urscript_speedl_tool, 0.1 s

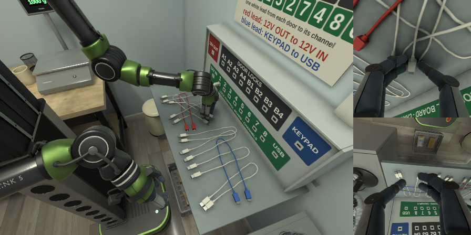R -68 491 153, 32 93 18, -50 0 87, 23, tips 0 -21 146, 12 20 147, -12 20 147. L 130 633 548, 8 99 -9, 56 3 83, 21, tips 0 20 145, 12 -19 147, -12 -19 147. Base. Camera 657, -4 76 64, 100 5 0

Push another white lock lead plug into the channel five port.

speedl(in_tool([0.000, 0.000, 0.000, 0.00, 0.00, 0.00]), a=5) # right
rq_move(208) # right
set_thumb([0.000, 0.000, 0.000]) # right
set_index([0.000, 0.000, 0.000]) # right
set_middle([0.000, 0.000, 0.000]) # right
speedl(in_tool([0.000, 0.000, 0.000, 0.00, 0.00, 0.00]), a=5) # left
rq_move(211) # left
set_thumb([0.000, 0.000, 0.000]) # left
set_index([0.000, 0.000, 0.000]) # left
set_middle([0.000, 0.000, 0.000]) # left
set_base([0.000, 0.000, 0.00])
